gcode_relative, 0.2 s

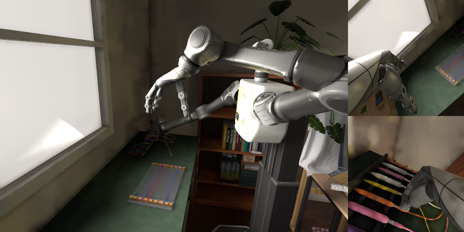R 632 -644 22, 25 -5 -97, -18 -98 0, 0, tips 19 44 122, 19 58 123, 7 49 67, -11 46 60. L 481 381 548, 0 0 -100, -94 34 0, 104, tips 9 10 133, 25 -112 135, 6 -113 135, -11 -113 131. Base. Camera 450 1008 718, 2 -96 -29, -100 -3 2

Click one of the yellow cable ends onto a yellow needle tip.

T1 G91 G1 X-5.1 Y0.3 Z0.4
